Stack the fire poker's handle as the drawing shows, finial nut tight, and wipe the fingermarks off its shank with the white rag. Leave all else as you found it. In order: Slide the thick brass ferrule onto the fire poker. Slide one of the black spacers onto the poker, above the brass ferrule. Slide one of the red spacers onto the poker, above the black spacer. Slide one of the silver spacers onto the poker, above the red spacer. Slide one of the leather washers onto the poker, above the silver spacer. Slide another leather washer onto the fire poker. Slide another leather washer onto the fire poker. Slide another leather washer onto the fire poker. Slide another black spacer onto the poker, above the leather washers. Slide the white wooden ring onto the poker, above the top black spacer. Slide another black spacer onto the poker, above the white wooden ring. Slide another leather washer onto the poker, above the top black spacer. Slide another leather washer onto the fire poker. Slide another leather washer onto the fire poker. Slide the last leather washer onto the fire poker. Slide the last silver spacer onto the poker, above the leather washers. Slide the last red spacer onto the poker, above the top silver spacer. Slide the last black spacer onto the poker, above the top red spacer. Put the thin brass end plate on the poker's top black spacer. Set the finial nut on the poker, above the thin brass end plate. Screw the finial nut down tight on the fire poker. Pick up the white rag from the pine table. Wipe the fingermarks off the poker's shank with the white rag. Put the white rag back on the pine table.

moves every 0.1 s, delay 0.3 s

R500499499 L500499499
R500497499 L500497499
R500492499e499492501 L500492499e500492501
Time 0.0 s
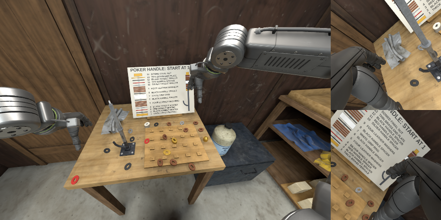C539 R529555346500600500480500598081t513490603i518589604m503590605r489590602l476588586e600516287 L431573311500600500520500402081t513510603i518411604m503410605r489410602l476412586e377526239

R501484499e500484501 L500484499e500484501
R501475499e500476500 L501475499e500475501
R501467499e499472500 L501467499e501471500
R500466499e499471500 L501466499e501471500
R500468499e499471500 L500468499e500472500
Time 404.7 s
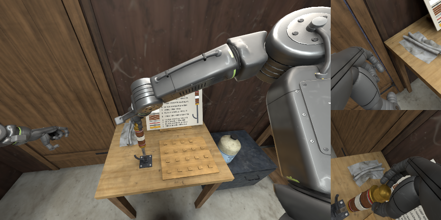C539 R472579327501600500435501576034t513516604i520563605m505562605r492534554l482533549e557509305 L386604326534594498494500400026t513487591i513434591m506463563r492467555l482467550e370556229

R501499501499433502500l500500501
R501499500499432502500e486553521
R501499499498433502500e472541517
R501499498498438502500
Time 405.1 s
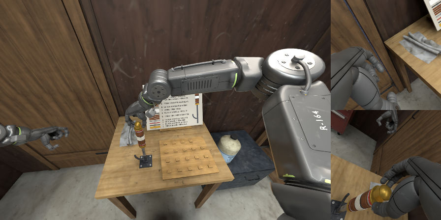C539 R472579328502600502401502513034t513516604i520563606m505562605r492534555l482533549e568524312 L386604326534594498494500400026t513487591i513434591m506463563r492467555l482467550e370556229

R501499498498446501500e462516508
R501499498499463501500
hold
hold
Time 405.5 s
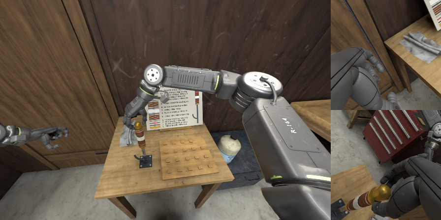C539 R472579328500600502416501445034t513516604i520563606m505562605r492534555l482533550e562538318 L386604326534594498494500400026t513487591i513434591m506463563r492467555l482467550e370556229

hold
hold
hold
Rt500502500i500497500m500497500
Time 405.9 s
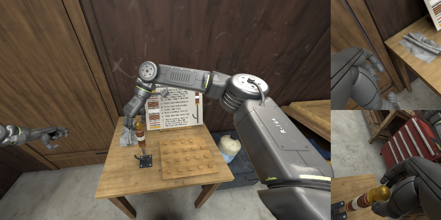C539 R472579328499600501432500427034t513516604i520563606m505562605r492534555l482533550e555540319 L386604326534594498494500400026t513487591i513434591m506463563r492467555l482467550e371556229

Rt500504500i500494500m500495500
Rt500504500m500495500
Rt500504500i500494500m500495500
Rt500504500i500494500m500495500
Rt500499500i500496500m500495500
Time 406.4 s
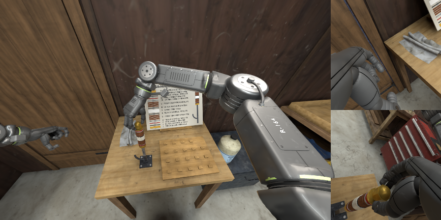C539 R472579328500600501432500427028t513519604i520559606m505559605r492534555l482533550e555540319 L386604326534594498494500400026t513487591i513434591m506463563r492467555l482467550e371556229

Rt500501500m500499500
Rt500509498i500496498m500497498r500500499l500500499
Rt501517496i499493498m500495498r500500497l500500498
Rt502520494i499491497m500493497l501500498
R501499499500503500500t502518495l501500498
R501499499500521500500t502518495i498489497m499491497r500500498l501500498e515492497
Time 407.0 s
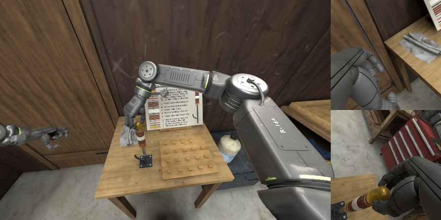C539 R472579328500600501432500427022t513520605i520554606m505555605r492534555l482533550e555540319 L386604326534594498494500400026t513487591i513434591m506463563r492467555l482467550e371556229

R501499499500541500500r500500498l500500498
R502499499500557501500t503518495r500500498l500500498e537472488
R503499498500564501500
R502499498500567502500r500500498l500500498e522446476
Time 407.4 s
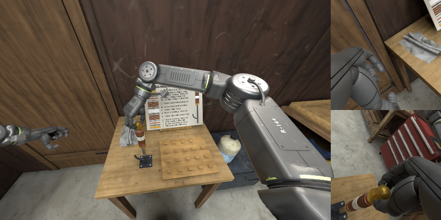C539 R472579328500600501428501431020t512522604i520554606m505554605r492534552l483533547e556539319 L386604326534594498494500400026t513487591i513434591m506463563r492467555l482467550e371556229

R501500498500567503500
R501499498500567503500
R501499498500567503500r500501499l500501499e466423455
R502499498500568502500
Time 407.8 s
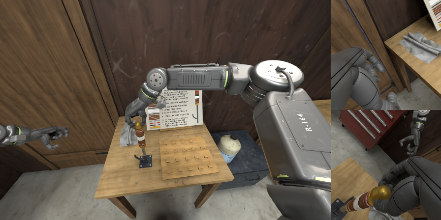C539 R472579328502600501401502489020t512522604i520554606m505554605r492533550l482533545e566528314 L386604326534594498494500400026t513487591i513434591m506463563r492467555l482467550e370556229

R503500499501568502500e452457468
R502500500502569502500e458487490
R502499500502569501500r499501499l500501499e459505505
R502499500502569501500
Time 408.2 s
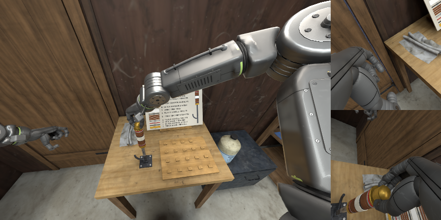C539 R472579327501600500419501559020t512522604i520554606m505554605r492534548l482534544e559505302 L386604326534594498494500400026t513487591i513434591m506463563r492467555l482467550e370556229

R501500499501568501500e444501494
R500500498501562500500
R500499497501554500500r500501499
R501499498501537499500
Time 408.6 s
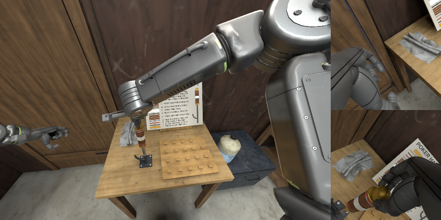C539 R472579328500600500482500598020t513522604i520554606m505554605r491535548l482535543e546502300 L386604326534594498494500400026t513487591i513434591m506463563r492467555l482467550e370556230

hold
hold
hold
hold
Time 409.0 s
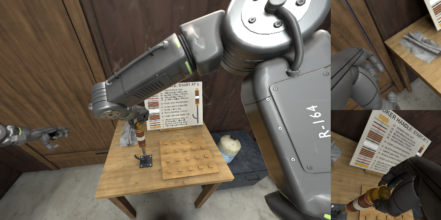C539 R473579328499600501542500591020t513522604i520554606m505554605r491536547l482535543e532503297 L386605326534594498494500400026t513487591i513434591m506463563r492467555l482467550e371556230

hold
hold
Rt502514496i499492497m500494497
R502500499500499500500t501505499i500497499m500498499e502503503
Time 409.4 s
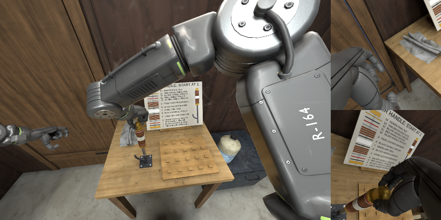C539 R472579328500600501548499588020t513522604i520554606m505554605r491536547l482535543e530503297 L386604326534594498494500400026t513487591i513434591m506463563r492467555l482467550e371556229

R502500499500498500500t500499500i500501500m500501500e502503504
R501500498500497500500t500499500i500501500m500501500
R501500498500497500500t500498500i499502500m500502500
R501500499500494500500t500498500i500502500m500502500
R501499499500478500500t500495500i500507500m500507500r500499501l500500501e513491494
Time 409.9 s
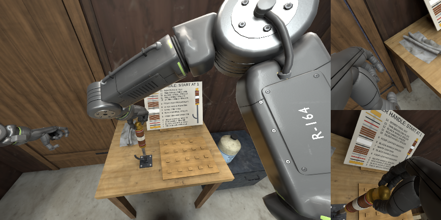C539 R473579328500600501547499588022t513520604i520555606m505555605r491536547l482535543e530503297 L386604326534594498494500400026t513487591i513434591m506463563r492467555l482467550e371556230

R501499499500459500500t500496500
R502499499500444500500t500498500r500500504l501498504
R503499498500436500500r500499503l501497504e561516525
R503499499500434500500m501500500r500499506l501499504
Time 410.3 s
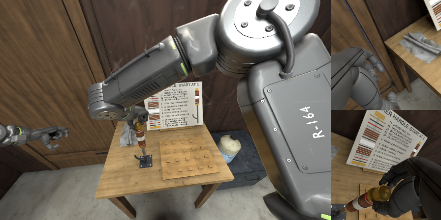C539 R472579328500600501539499592028t513518604i520559606m505558605r491536547l482535543e532503297 L386605326534594498494500400026t513487591i513434591m506463563r492467555l482467550e371556229

R502499499500433500500i500499500l500500503
R502500500501433501500r500500504
R501500499501433501500
R501499499501433501500r500500501l500500501
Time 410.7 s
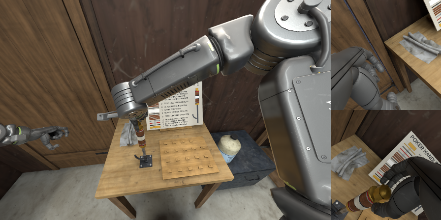C539 R472579328501600500476500597035t513515604i520563606m505563605r492534552l482533547e548505302 L386604326534594498494500400026t513487591i513434591m506463563r492467555l482467550e371556230

R502499500500433501500
R502499502500433502500
R501499502499433502500e501558523
R501499501499432502500
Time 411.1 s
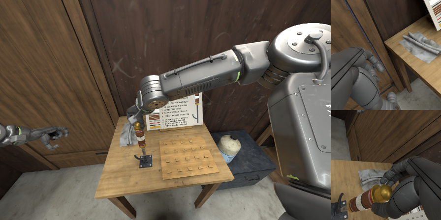C539 R472580327502600500417501555034t513516604i520562606m506562605r492534555l482533549e564516309 L386604326534594498494500400026t513487591i513434591m506463563r492467555l482467550e370556229

R501499499499433502500e472541517
R501499498498438502500
R501499498498446501500e462516508
R501499498499463501500
